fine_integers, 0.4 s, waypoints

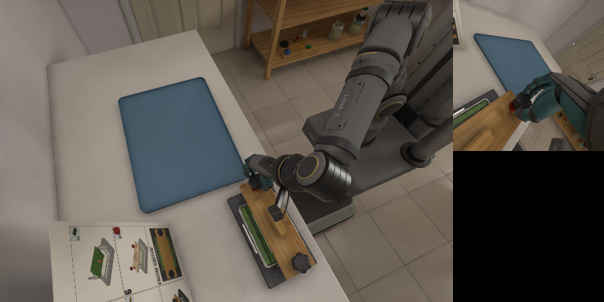R 473 87 136, 1 1 -100, 26 -96 -1, 32, tips 12 16 104, 20 61 105, 5 61 105. Base. Camera 630 264 674, -20 -45 -87, -92 39 1
47297,8658,13639,-31025,-4178,-134,3234,1190,1648,10415,2013,6146,10543,471,6137,10480,0,0,0

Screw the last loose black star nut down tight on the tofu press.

47277,8543,13652,-30843,6089,12,1855,1252,1652,10412,2110,6141,10542,467,6040,10479,5,0,-1
